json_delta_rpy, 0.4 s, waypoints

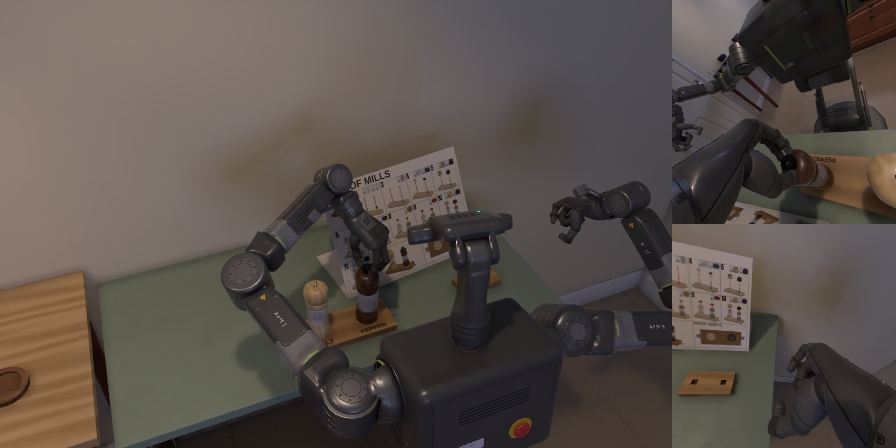R 371 -472 175, 12 38 -92, 95 -30 0, 29, tips 16 17 107, 16 77 107, 6 43 74, -10 40 66, -21 40 59. L 419 26 193, 0 0 -100, 84 55 0, 20, tips 16 -28 124, 25 -64 126, 6 -63 126, -10 -43 56, -22 -42 51. Base. Camera -531 452 1164, 73 -27 -63, -36 -93 -2

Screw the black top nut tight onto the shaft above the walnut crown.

{"right": {"position": {"x": -0.3, "y": -0.4, "z": -0.1}, "rotation": {"roll": 0.0, "pitch": -0.1, "yaw": 0.0}, "thumb": {"thumb_x": -0.1, "thumb_y": -0.4, "thumb_z": -0.2}, "index": {"index_x": 0.0, "index_y": 0.1, "index_z": -0.1}, "middle": {"middle_x": 0.0, "middle_y": 0.2, "middle_z": -0.7}, "ring": {"ring_x": 0.0, "ring_y": 0.0, "ring_z": -0.4}, "little": {"little_x": 0.2, "little_y": 0.0, "little_z": -0.3}}, "left": {"position": {"x": -0.7, "y": 0.2, "z": -0.2}, "rotation": {"roll": 0.3, "pitch": -0.5, "yaw": 39.9}, "grip": 0.31, "thumb": {"thumb_x": -1.0, "thumb_y": 3.1, "thumb_z": 0.0}, "index": {"index_x": -1.0, "index_y": -5.4, "index_z": -0.5}, "middle": {"middle_x": 0.0, "middle_y": -5.6, "middle_z": -0.5}, "ring": {"ring_x": 0.0, "ring_y": 2.1, "ring_z": 5.2}, "little": {"little_x": 0.5, "little_y": 2.1, "little_z": 4.6}}, "base": {"forward": -0.7, "left": -0.3, "turn_left": 0.0}}
